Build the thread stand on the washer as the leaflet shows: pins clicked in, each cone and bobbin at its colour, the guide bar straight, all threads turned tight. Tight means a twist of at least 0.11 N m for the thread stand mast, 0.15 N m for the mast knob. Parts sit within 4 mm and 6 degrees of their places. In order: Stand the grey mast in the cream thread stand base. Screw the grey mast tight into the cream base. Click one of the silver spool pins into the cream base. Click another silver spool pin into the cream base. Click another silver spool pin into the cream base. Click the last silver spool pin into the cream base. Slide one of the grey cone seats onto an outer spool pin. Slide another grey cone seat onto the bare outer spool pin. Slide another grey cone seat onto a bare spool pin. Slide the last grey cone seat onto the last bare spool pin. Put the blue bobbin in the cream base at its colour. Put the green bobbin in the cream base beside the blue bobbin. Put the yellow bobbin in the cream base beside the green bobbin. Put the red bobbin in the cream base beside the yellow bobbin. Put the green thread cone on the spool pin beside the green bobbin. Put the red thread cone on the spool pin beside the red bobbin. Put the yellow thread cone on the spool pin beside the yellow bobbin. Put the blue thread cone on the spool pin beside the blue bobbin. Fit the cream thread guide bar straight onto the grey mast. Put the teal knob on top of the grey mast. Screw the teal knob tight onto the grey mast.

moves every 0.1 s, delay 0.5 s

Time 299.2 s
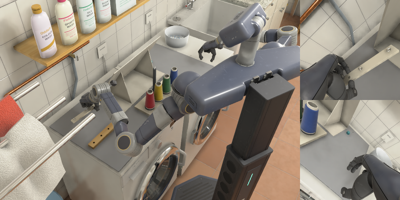C544 R593778632500600500411500545048t515515624i524578625m507579626r491540566l478539560e678705578 L433779528499600501576501435008t518470607i519438608m506456566r491460558l479460553e485744441

L548473513499498499500e483489529
L548475517499498499500e482487538
L547477523500498499500e483485549
L546480528500498499500e483476555
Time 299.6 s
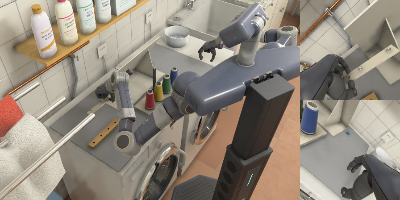C544 R593778632500600500411500545048t515515624i524578625m507579626r491540566l478539560e678705578 L454766531499600501581501441008t518470607i519438608m506456563r490459557l479460551e483742440

L544486533e484462557
L541489537499498500500e487454557
L538493539e497453559
L536496541500498499500e506455557
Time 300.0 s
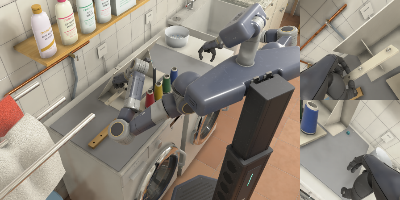C544 R593778632500600500411500545048t515515624i524578625m507579626r491540566l478539560e677705578 L474755537499600500583501444009t518470607i519438608m506455563r490458556l478459551e477738451

L534499542501498499500e513466553
L530501541501498500500e519483550
L523502534e519495539
L516502525500499500500
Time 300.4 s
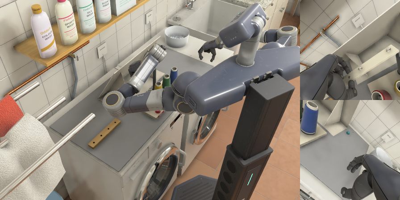C544 R593778632500600500411500545048t515515624i524578625m507579626r491540566l478539560e678705578 L493749553499600499584500446009t518470607i519438608m506455563r490458556l478459551e470723476

L510501516501499500500
L506501509
L503500504
L502500502
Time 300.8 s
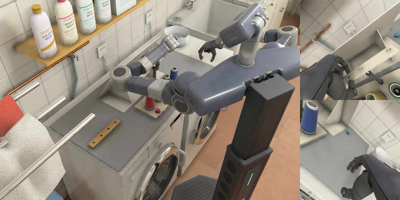C544 R593778632500600500411500545048t515515624i524578625m507579626r491540566l478539560e678705578 L507749572499600499586500449009t518470607i519438608m506455563r490458556l478459551e475708500

L501500501
hold
hold
hold
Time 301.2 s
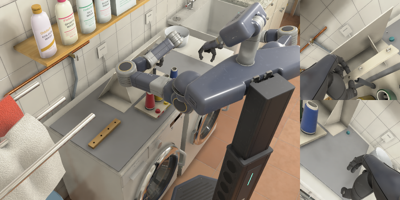C544 R593778632500600500411500545048t515515624i524578625m507579626r491540566l478539560e678705578 L511750579499600500587500450009t518470607i519438608m506455563r490458556l478459551e481708509

hold
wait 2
L499499497
hold
hold
